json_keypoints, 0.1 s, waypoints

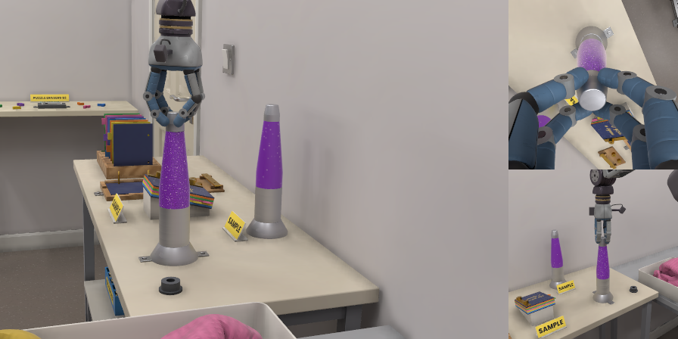R 779 10 270, 0 3 -100, -87 50 1, 8, tips 20 -12 144, 18 12 145, -18 5 143, -18 -8 144. Camera 521 -1115 439, 34 91 -22, 94 -34 4
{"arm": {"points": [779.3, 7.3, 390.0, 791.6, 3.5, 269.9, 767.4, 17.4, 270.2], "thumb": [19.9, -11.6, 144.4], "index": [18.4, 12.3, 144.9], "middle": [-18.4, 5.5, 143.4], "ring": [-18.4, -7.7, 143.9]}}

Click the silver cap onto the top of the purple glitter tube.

{"arm": {"points": [780.0, 7.1, 376.7, 788.0, 5.1, 256.6, 770.7, 15.1, 256.9], "thumb": [18.5, -1.0, 139.6], "index": [18.4, -6.5, 136.4], "middle": [-18.4, -8.4, 136.3], "ring": [-17.4, 8.4, 136.0]}}
